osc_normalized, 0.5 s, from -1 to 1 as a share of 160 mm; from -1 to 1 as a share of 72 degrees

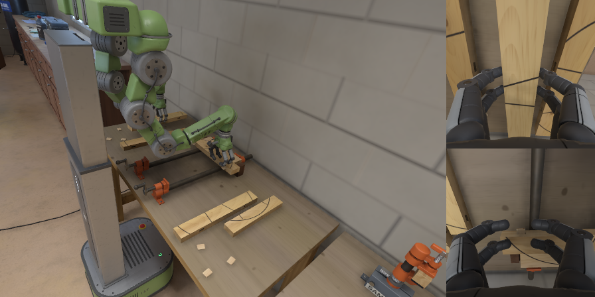R 410 -245 118, 0 0 -100, -1 100 0, 32, tips 18 -24 131, 18 24 131, -18 24 131, -18 -24 131. L 406 394 69, 0 0 -100, -8 100 0, 52, tips 18 34 146, 18 -34 146, -18 -34 146, -18 34 146. Base. Camera -280 -978 807, 59 62 -52, 77 -63 13

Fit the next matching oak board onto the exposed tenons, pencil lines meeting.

[0.008, 0.010, -0.001, -0.002, 0.001, 0.000, 0.50, 0.000, 0.000, 0.000, 0.000, 0.000, 0.000, 0.000, 0.000, 0.000, 0.000, 0.000, 0.000, 0.007, 0.010, -0.008, -0.002, 0.001, 0.000, 0.41, 0.000, 0.000, 0.000, 0.000, 0.000, 0.000, 0.000, 0.000, 0.000, 0.000, 0.000, 0.000, -0.098, -0.107, 0.000]
